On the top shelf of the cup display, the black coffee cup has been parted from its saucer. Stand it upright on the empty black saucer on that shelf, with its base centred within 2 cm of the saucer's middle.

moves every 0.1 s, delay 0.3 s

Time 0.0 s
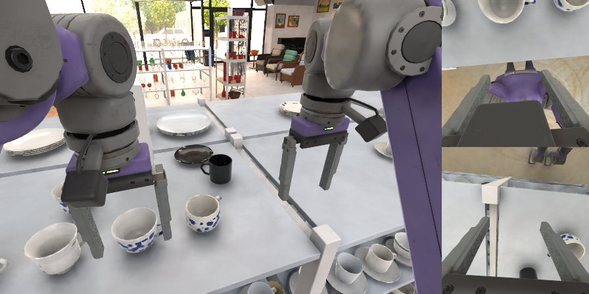C528 R540568331500600500405500468080e539563253 L470568303500600500595500532080e456563227

hold
R496501506501507502500
R491502515502517506500
R484504526502530512500
R477506537501542517500
R474506543499547520500
R473506544497548522500
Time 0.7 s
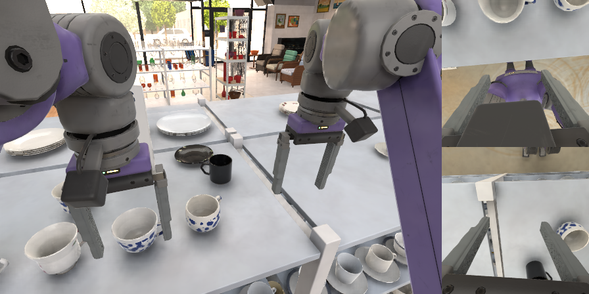C528 R537569335494600503401494486080e539563255 L470568303500600500595500532080e456563227

R473506543493548523500
R473506543490547525500
R473507543487545526500
R473508543484544528500
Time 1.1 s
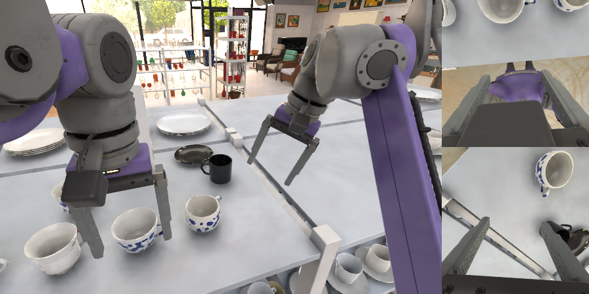C528 R526572353469594513422467553080e540565262 L470568303500600500595500532080e456563226

R472509542481542529500
R472510541479539530500
R475511536480532527500
R479512529484523521500
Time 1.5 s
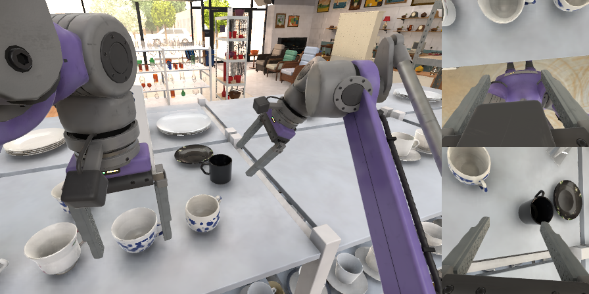C528 R514575372446581523489466594080e541566267 L470568303500600500595500532080e456563226

R484512520490514513500
R489512512
R494509506500501501500
hold
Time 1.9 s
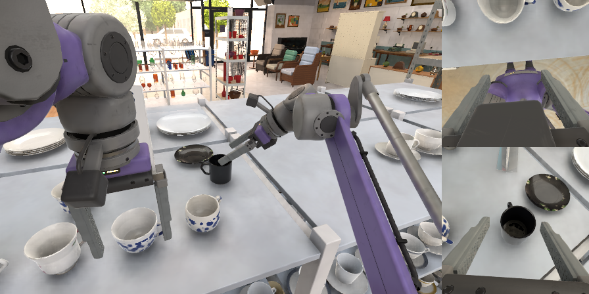C528 R503581388430565530539500592080e540567270 L470568303500600500595500532080e456563226

hold
R499501500
R496510501
R492519503
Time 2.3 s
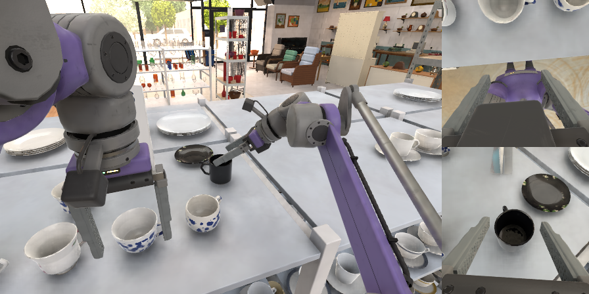C528 R501583389430564530540500592080e540567271 L470568303500600500595500532080e456563227

R489524505
R489525505
R492520503
R495513502
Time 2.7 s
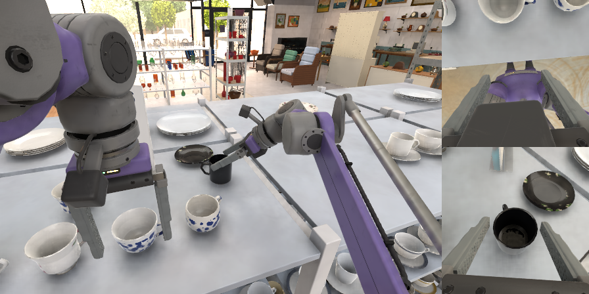C528 R499589390430564530540500592080e540567270 L470568303500600500595500532080e456563227

R498506501
hold
hold
R500500500500500499479
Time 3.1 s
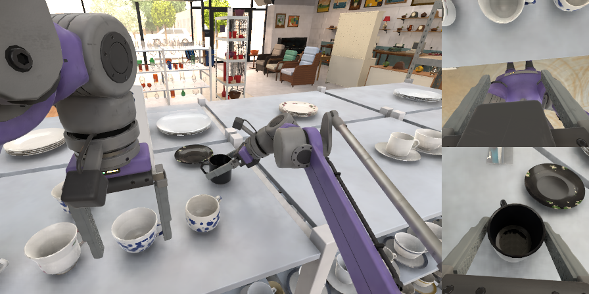C528 R496596392430564530540500592080e539567270 L470568303500600500595500532080e456563227

hold
hold
hold
hold
R500499500500500501492
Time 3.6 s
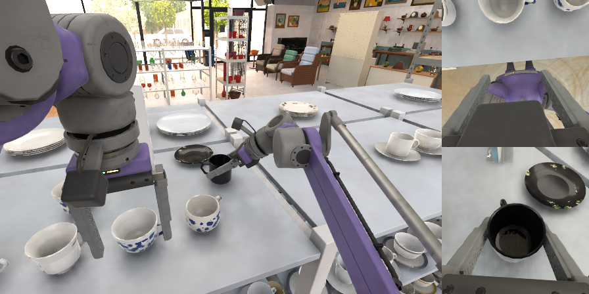C528 R496596392430565530540500592065e539567270 L470568303500600500595500532080e456563227

R500495501
R499488501
R497482503
R494480507
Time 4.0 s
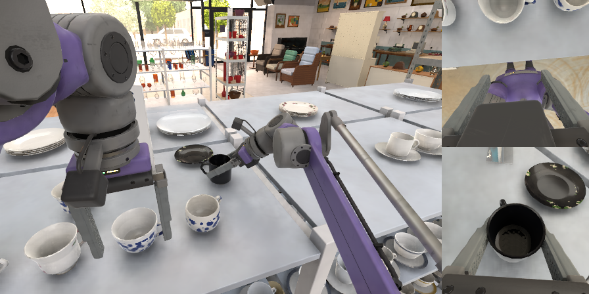C528 R496596392430564530540500592065e539567270 L470568303500600500595500532080e456563227

R494485508
R497493505
hold
hold
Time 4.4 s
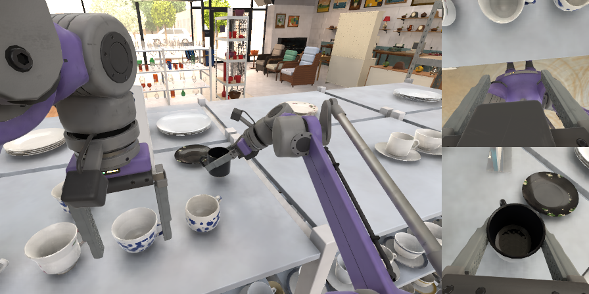C528 R494590393430565530540500592065e539568273 L470568303500600500595500532080e456563227

hold
R497499505500504499500
R493499512499508499500
R488499519499513499500
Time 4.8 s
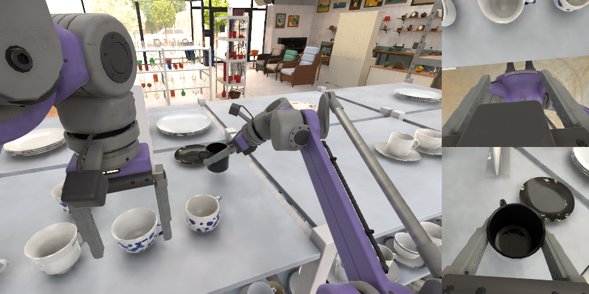C528 R493588394430564530540500592065e539569275 L470568303500600500595500532080e456563227

R486499525500517498500
R485499526500518498500
R485499526500518499500
R485500527500519500500
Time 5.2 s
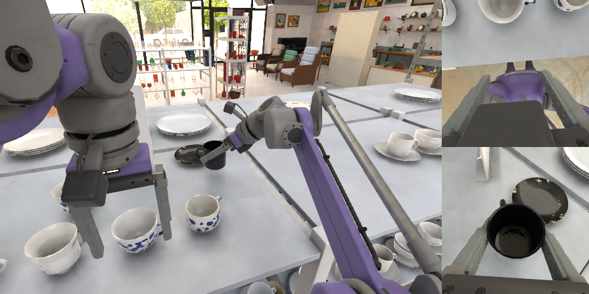C528 R490588401436566539553500585065e537570277 L470568303500600500595500532080e456563227

R485501526501519501500
R485503526501518501500
R486504525502517501500
R487506523502515501500
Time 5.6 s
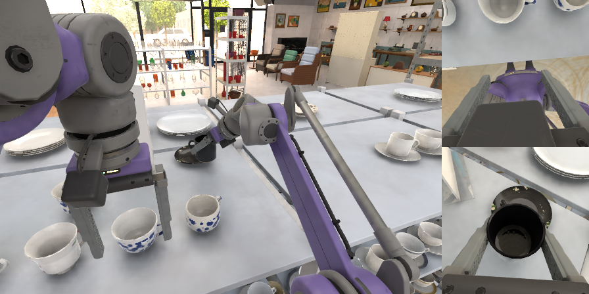C528 R484587411448567553572500570065e534572281 L470568303500600500595500532080e456563227

R488508519502511501500
R490511515501506500500
R493513510500502500500
R496511506
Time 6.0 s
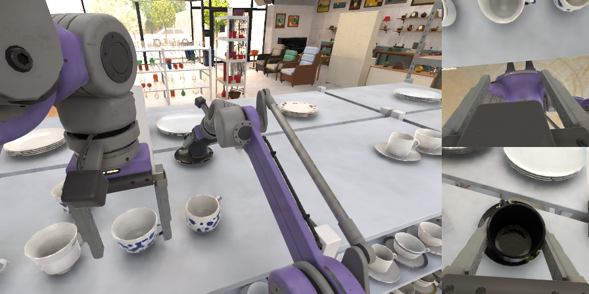C528 R477590423464565567588500548065e528576287 L470568303500600500595500532080e456563226

R499507502
hold
hold
hold
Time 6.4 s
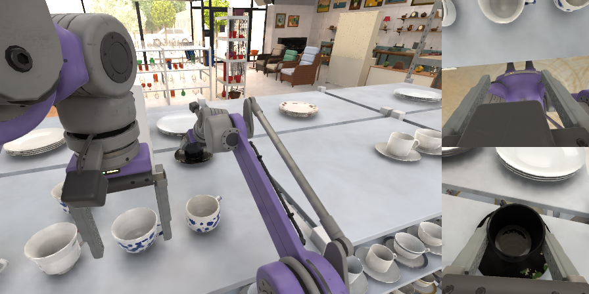C528 R474595427466564569589500545065e526578289 L470568303500600500595500532080e456563226

R500501500500500500515
hold
hold
hold
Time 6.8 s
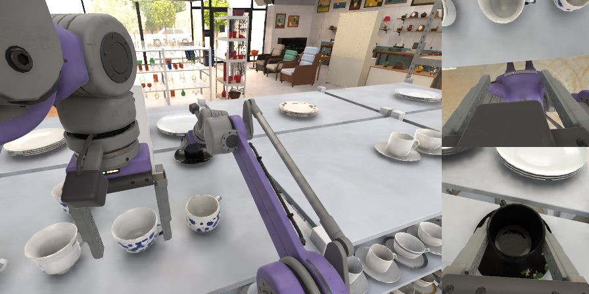C528 R475595427466564569589500545065e526578289 L470568303500600500595500532080e456563227

R500499499
R503494494
R507488487
R512480477
R516475468
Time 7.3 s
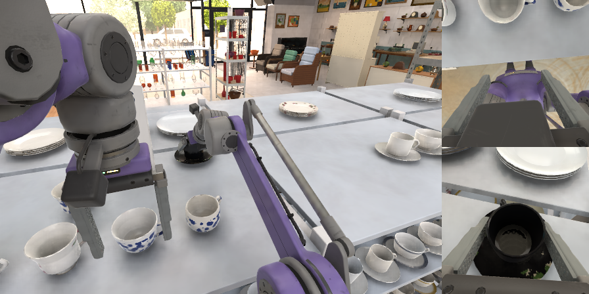C528 R475595427466564569589500545080e526578289 L470568303500600500595500532080e456563227

R518474464
R518476465
R514482471
R510488478
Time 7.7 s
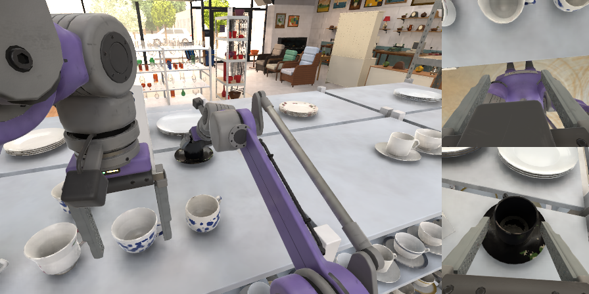C528 R479587418466564569589500545080e530572280 L470568303500600500595500532080e456563226

R506493488
hold
hold
hold
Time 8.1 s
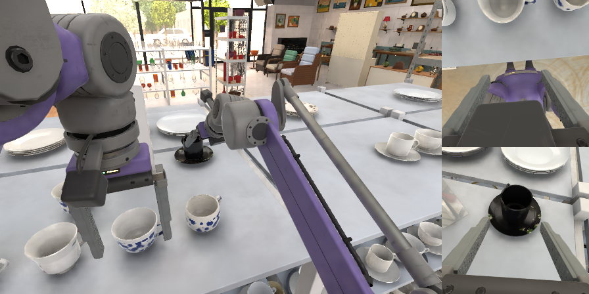C528 R486579405466564569589500545080e534566267 L470568303500600500595500532080e456563227

hold
hold
hold
hold
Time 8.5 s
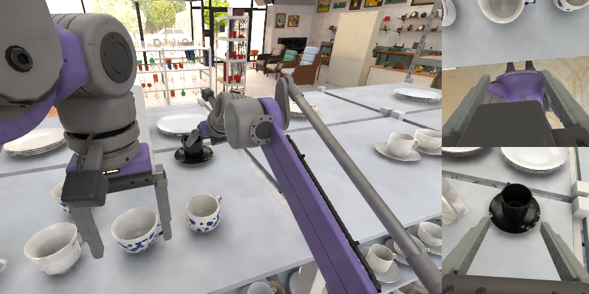C528 R486578404466564569589500545080e534566266 L470568303500600500595500532080e456563226

hold
hold
hold
hold
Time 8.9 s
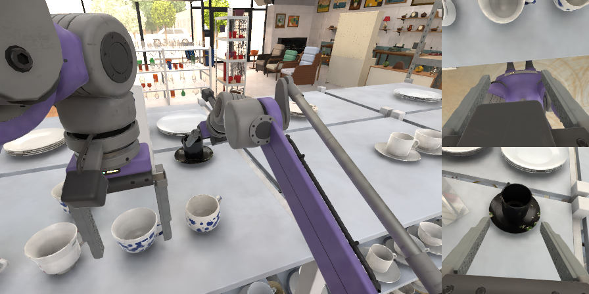C528 R486578404466564569589500545080e534566267 L470568303500600500595500532080e456563227

hold
hold
hold
hold
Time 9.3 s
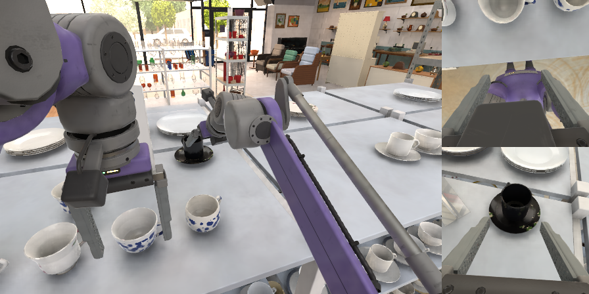C528 R486578404466564569589500545080e534566267 L470568303500600500595500532080e456563227

done
